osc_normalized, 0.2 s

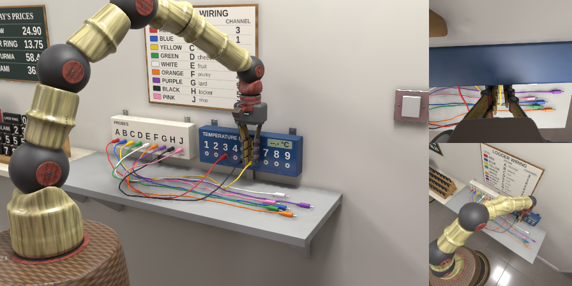R 623 -245 94, 1 1 -100, -1 -100 -1, 11. Base. Camera -636 -837 549, 83 48 -28, 49 -87 -3

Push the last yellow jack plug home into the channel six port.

[0.040, -0.003, 0.008, 0.000, 0.000, 0.000, 1.00, 0.000, 0.000, 0.000]
